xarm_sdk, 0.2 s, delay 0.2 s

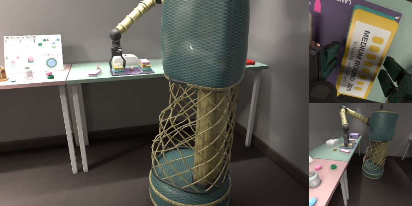R 657 -50 845, 0 1 -100, 67 74 0, 88. Base. Camera -579 1273 1233, 53 -77 -36, -83 -56 -1
arm.set_servo_cartesian([656.8, -49.9, 845.3, 179.7, -0.5, 137.6])
arm.set_gripper_position(666)
base.move(0.0, 0.0, 0.0)

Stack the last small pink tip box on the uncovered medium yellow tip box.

arm.set_servo_cartesian([670.1, -30.6, 888.0, 179.7, -0.5, 135.1])
base.move(-0.1, 0.0, 0.0)
